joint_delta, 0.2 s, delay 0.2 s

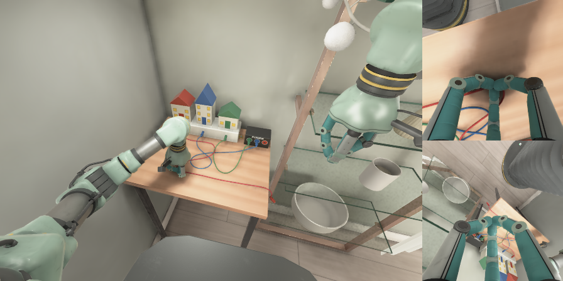R joints 113 41 -86 115 -111 125 114, 410 -180 330, 0 -1 -100, -14 99 -1, 0, tips 0 -9 146, 7 2 147, -6 2 147. L joints 48 30 -47 89 99 -137 11, 527 246 1, 1 10 -99, -19 98 10, 0, tips 0 10 131, 7 -1 134, -6 0 133. Torso joints 371. Base. Head 12 43. Camera 107 17 611, 71 15 -69, 21 -98 0

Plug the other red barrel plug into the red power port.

Rt500504499i495497498m505497498 L498519520474476516440500t500495497i487504490m512504491
